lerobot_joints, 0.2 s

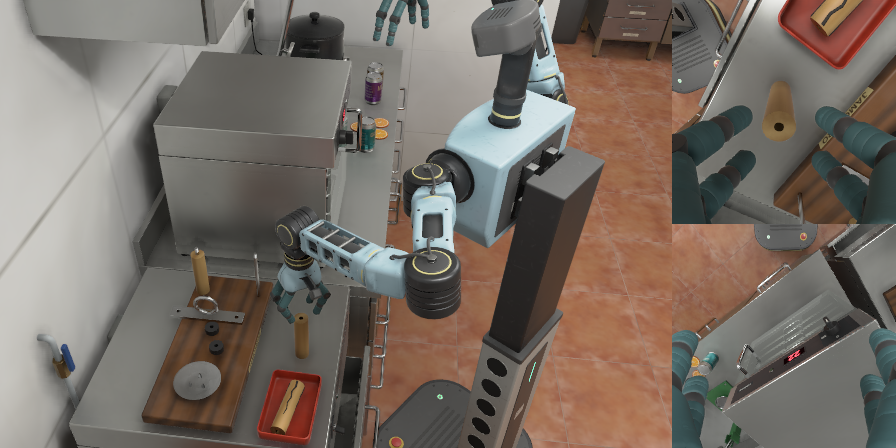R joints 157 3 -112 56 -25 115 145, 349 -14 594, 0 0 -100, 0 100 0, 112, tips 19 -66 131, 19 66 131, -19 66 131, -19 -66 131. L joints 83 134 -92 137 -93 82 71, 204 469 164, -1 1 -100, 38 93 0, 41, tips 18 29 131, 19 -29 131, -19 -29 131, -19 29 131. Torso joints 864. Base. Camera -480 1130 1178, 51 -58 -64, -74 -67 1
{"right_j1.pos": 157.1, "right_j2.pos": 3.2, "right_j3.pos": -111.7, "right_j4.pos": 56.4, "right_j5.pos": -25.0, "right_j6.pos": 115.4, "right_j7.pos": 145.2, "right_grip.pos": 100, "right_thumb_x.pos": 18.6, "right_thumb_y.pos": -65.8, "right_thumb_z.pos": 131.2, "right_index_x.pos": 18.6, "right_index_y.pos": 65.7, "right_index_z.pos": 131.2, "right_middle_x.pos": -18.6, "right_middle_y.pos": 65.7, "right_middle_z.pos": 131.2, "right_ring_x.pos": -18.6, "right_ring_y.pos": -65.7, "right_ring_z.pos": 131.2, "left_j1.pos": 82.9, "left_j2.pos": 133.7, "left_j3.pos": -92.3, "left_j4.pos": 136.9, "left_j5.pos": -92.6, "left_j6.pos": 81.8, "left_j7.pos": 71.2, "left_grip.pos": 37, "left_thumb_x.pos": 18.3, "left_thumb_y.pos": 28.6, "left_thumb_z.pos": 131.1, "left_index_x.pos": 18.6, "left_index_y.pos": -29.0, "left_index_z.pos": 130.6, "left_middle_x.pos": -18.6, "left_middle_y.pos": -29.0, "left_middle_z.pos": 131.5, "left_ring_x.pos": -18.6, "left_ring_y.pos": 29.0, "left_ring_z.pos": 131.4, "t1.pos": 863.9, "forward.pos": 0.0, "left.pos": 0.0, "turn_left.pos": 0.0}

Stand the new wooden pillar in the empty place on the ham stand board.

{"right_j1.pos": 157.1, "right_j2.pos": 3.3, "right_j3.pos": -111.7, "right_j4.pos": 56.6, "right_j5.pos": -24.9, "right_j6.pos": 115.3, "right_j7.pos": 145.3, "right_grip.pos": 100, "right_thumb_x.pos": 18.6, "right_thumb_y.pos": -65.8, "right_thumb_z.pos": 131.2, "right_index_x.pos": 18.6, "right_index_y.pos": 65.7, "right_index_z.pos": 131.2, "right_middle_x.pos": -18.6, "right_middle_y.pos": 65.7, "right_middle_z.pos": 131.2, "right_ring_x.pos": -18.6, "right_ring_y.pos": -65.7, "right_ring_z.pos": 131.2, "left_j1.pos": 82.9, "left_j2.pos": 132.3, "left_j3.pos": -94.6, "left_j4.pos": 137.4, "left_j5.pos": -94.0, "left_j6.pos": 79.9, "left_j7.pos": 80.3, "left_grip.pos": 37, "left_thumb_x.pos": 18.3, "left_thumb_y.pos": 28.5, "left_thumb_z.pos": 131.1, "left_index_x.pos": 18.6, "left_index_y.pos": -29.2, "left_index_z.pos": 130.6, "left_middle_x.pos": -18.6, "left_middle_y.pos": -28.9, "left_middle_z.pos": 131.5, "left_ring_x.pos": -18.6, "left_ring_y.pos": 29.7, "left_ring_z.pos": 131.4, "t1.pos": 864.2, "forward.pos": -0.2, "left.pos": 0.0, "turn_left.pos": 0.0}
